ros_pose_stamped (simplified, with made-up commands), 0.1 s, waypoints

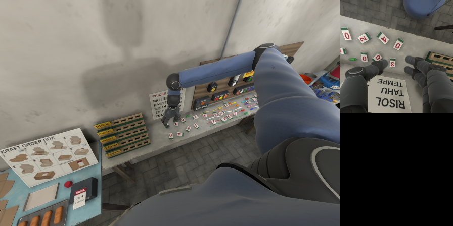R 606 -222 189, 10 3 -99, -19 98 1, 43, tips 0 -33 177, 15 32 178, -15 32 178. Base. Head -21 49. Camera 130 -35 884, 61 -23 -76, -36 -93 0
pose: {position: {x: 0.6055, y: -0.2223, z: 0.1894}, orientation: {x: -0.093, y: 0.994, z: 0.008, w: 0.050}}
gripper: {position: 0.0426}
thumb: {thumb_x: 0.0000, thumb_y: -0.0332, thumb_z: 0.1770}
index: {index_x: 0.0152, index_y: 0.0320, index_z: 0.1779}
middle: {middle_x: -0.0152, middle_y: 0.0320, middle_z: 0.1779}
base: {forward: 0.0000, left: 0.0000, turn_left: 0.000}
head: {pan: -0.363, tilt: 0.851}

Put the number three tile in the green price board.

pose: {position: {x: 0.6091, y: -0.2222, z: 0.1850}, orientation: {x: -0.089, y: 0.995, z: 0.011, w: 0.050}}
gripper: {position: 0.0433}
thumb: {thumb_x: 0.0000, thumb_y: -0.0331, thumb_z: 0.1770}
index: {index_x: 0.0152, index_y: 0.0322, index_z: 0.1781}
middle: {middle_x: -0.0152, middle_y: 0.0322, middle_z: 0.1781}
base: {forward: 0.0003, left: -0.0002, turn_left: -0.001}
head: {pan: -0.359, tilt: 0.850}
